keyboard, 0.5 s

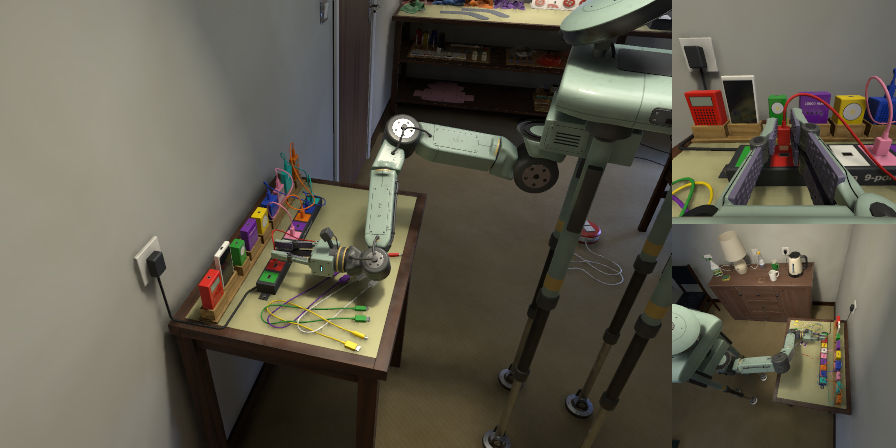R -142 791 980, -97 4 25, 25 2 97, 16. Base. Camera 872, 0 58 81, 100 0 0

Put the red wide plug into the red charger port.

> a1 f1 w1 x16
